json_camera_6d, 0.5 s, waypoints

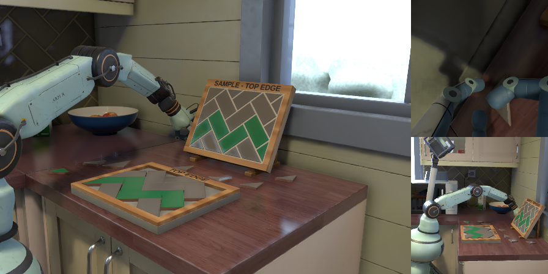R -24 5 1469, 57 66 49, -50 75 -43, 10, tips 0 0 147, 16 10 108, -17 9 108. Base. Camera 359, 1 -98 -22
{"arm": {"position": [-0.024, 0.005, 1.469], "rotation": [0.650, 0.003, -0.760, -0.501, 0.754, -0.425], "gripper": 0.010, "thumb": [0.000, 0.000, 0.147], "index": [0.016, 0.010, 0.108], "middle": [-0.017, 0.009, 0.108]}, "base": [0.000, 0.000, 0.000]}

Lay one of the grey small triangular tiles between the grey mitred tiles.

{"arm": {"position": [-0.024, 0.017, 1.469], "rotation": [0.651, 0.002, -0.759, -0.499, 0.755, -0.425], "gripper": 0.010, "thumb": [0.000, 0.000, 0.147], "index": [0.016, 0.010, 0.108], "middle": [-0.017, 0.009, 0.108]}, "base": [0.000, 0.000, 0.000]}
